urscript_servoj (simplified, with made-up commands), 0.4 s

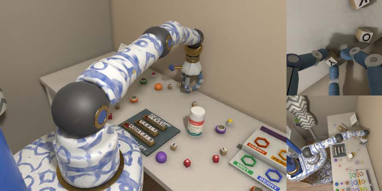R joints 3 80 -12 32 13 64 -7, 726 -75 754, 7 -1 -100, 100 -5 7, 26, tips 0 -21 146, 18 11 146, -18 10 147. Torso joints 507. Base. Camera -235 -273 1361, 75 34 -56, 42 -91 0
servoj([0.0537, 1.3984, -0.2112, 0.5570, 0.2243, 1.1247, -0.1178])
rq_move(208)
set_thumb([0.000, -0.021, 0.146])
set_index([0.018, 0.011, 0.146])
set_middle([-0.018, 0.010, 0.147])
set_torso([0.507])
set_base([0.000, 0.000, 0.0000])

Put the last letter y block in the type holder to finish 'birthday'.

servoj([0.0540, 1.4025, -0.2107, 0.5545, 0.2244, 1.1227, -0.1175])
rq_move(231)
set_thumb([0.000, -0.014, 0.146])
set_index([0.013, 0.007, 0.146])
set_middle([-0.012, 0.007, 0.147])
